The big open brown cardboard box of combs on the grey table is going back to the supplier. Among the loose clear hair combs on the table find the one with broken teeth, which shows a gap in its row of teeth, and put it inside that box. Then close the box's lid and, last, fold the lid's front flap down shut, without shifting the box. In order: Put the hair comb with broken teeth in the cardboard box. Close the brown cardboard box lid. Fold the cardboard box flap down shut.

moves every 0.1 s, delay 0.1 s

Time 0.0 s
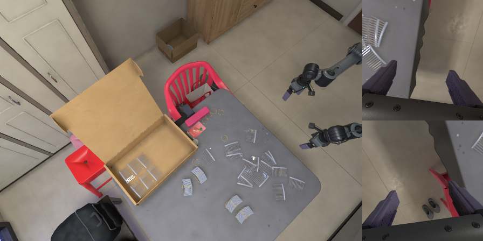C570 R668801401495599485411489456094e746751441 L681807331489599510578502562094e777756336

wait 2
L499499500499502501500
L497498499499504502500
L496497498498506502500
L495496497496509503500
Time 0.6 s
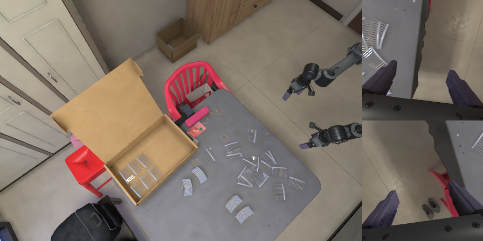C570 R668801401495599485411489456094e746751441 L680806331488599509581505558094e777756336

L493495497495511504500
L492494497495514505500
L490493497494516506500
L489492497492519507500
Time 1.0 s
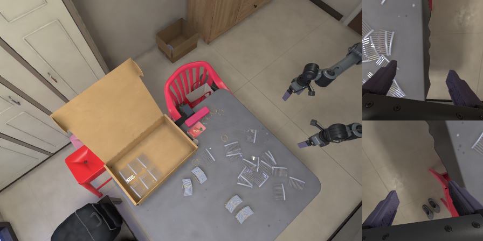C570 R668801401495599485411489456094e746751441 L677803330482598503591516539094e777756332

L488490497491521507500
L488489498490523507500e500500488
L487489499488526507500e501500488
L487488500487528508500e502500486
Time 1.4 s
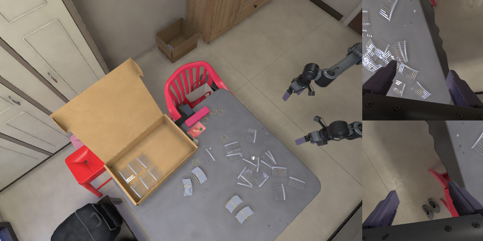C570 R668801401495599485411489456094e746751441 L671799329471596497596529502094e777756326

L488487500485530508500e502499483
L488487502484532507500e502499481
L489487504482533507500e501498481
L489487505481534507500e502498480
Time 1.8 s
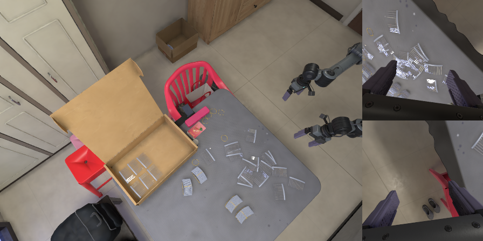C570 R668801401495599485411489456094e746751441 L666793330457590491580533450094e778755318

L491488508480536507500e502497479
L493489509478537506500e503496479
L495489511476538506500e503495478
L498491513475538506500e503495478
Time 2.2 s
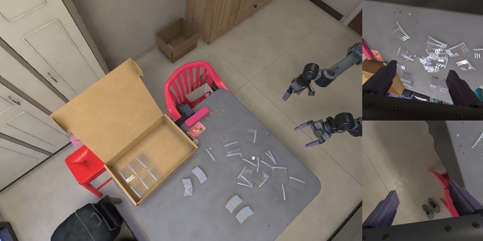C570 R668801401495599485411489455094e746751440 L663788334443582490536514408094e779754309

L501492514475539505500e504494477
L503494515474539505500e504493477
L506495516472539506500e505493477
L509498516471540506500e505492477
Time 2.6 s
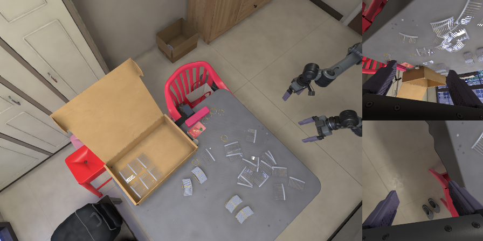C570 R668801401495599485411489456094e746751440 L663785339433574495486481403094e780751301

L513500517471540505500e506490476
L516502516471539505500e506489476
L519504516471538506500e507489477
L521505515472538507500e508489477
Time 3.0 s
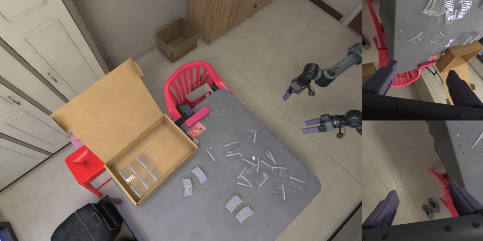C570 R668801401495599485411489456094e746751440 L671786347427568507438438452094e783746288

L524506514472538507500e508487477
L527507513472537507500e508486478
L530509512473536508500e509486479
L531510510475535508500e509486480
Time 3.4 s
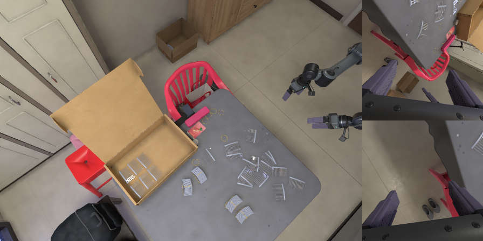C570 R668801401495599485411489455094e746751440 L681788353427565519436424511094e785742280

L533509509476535508500e509485480
L534508507477534509500e509484481
L535508506479532509500e510485483
L535508505480530509500
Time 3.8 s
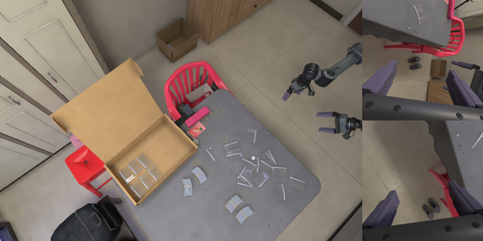C570 R668801401495599485411489456094e746751441 L698792356432565534471434569094e790734270

L535507504482529509500
L534505503483529510500
L534505502485527510500
L533504503486525509500
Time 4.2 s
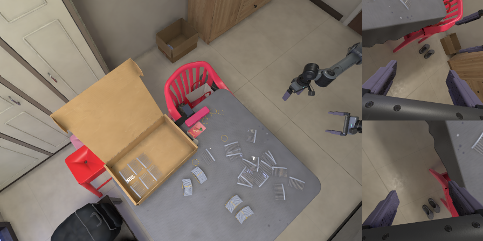C570 R668801401495599485411489456094e746751441 L713795358440566545514453587094e795727264

L532502502488523509500
L530501501489522509500e508486490
L528501500490521509500e506486490
L526500501492519509500e507488492
